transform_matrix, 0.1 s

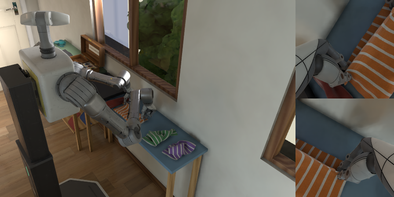R 592 -26 28, -38 19 -91, 93 3 -38, 0, tips 16 39 136, 26 53 135, 8 54 137, -11 46 60. L 587 173 28, -33 23 -92, -89 24 38, 0, tips 17 -40 135, 25 -53 135, 7 -53 136, -12 -46 60. Base. Camera -283 -1148 1137, 52 65 -56, 79 -61 3
right matrix: 0.041 0.926 -0.376 0.592 0.981 0.035 0.193 -0.026 0.192 -0.376 -0.906 0.028; gripper: 0.000; thumb: 0.016 0.039 0.136; index: 0.026 0.053 0.135; middle: 0.008 0.054 0.137; ring: -0.011 0.046 0.060
left matrix: -0.305 -0.895 -0.327 0.587 -0.944 0.237 0.232 0.173 -0.130 0.379 -0.916 0.028; gripper: 0.000; thumb: 0.017 -0.040 0.135; index: 0.025 -0.053 0.135; middle: 0.007 -0.053 0.136; ring: -0.012 -0.046 0.060
base: 0.000 0.000 0.000

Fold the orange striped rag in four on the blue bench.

right matrix: 0.040 0.926 -0.375 0.594 0.981 0.036 0.192 -0.027 0.191 -0.376 -0.907 0.027; gripper: 0.001; thumb: 0.018 0.058 0.130; index: 0.023 0.045 0.133; middle: 0.006 0.045 0.132
left matrix: -0.305 -0.895 -0.326 0.590 -0.943 0.237 0.232 0.174 -0.130 0.379 -0.916 0.027; thumb: 0.019 -0.054 0.130; index: 0.023 -0.046 0.133; middle: 0.007 -0.047 0.133
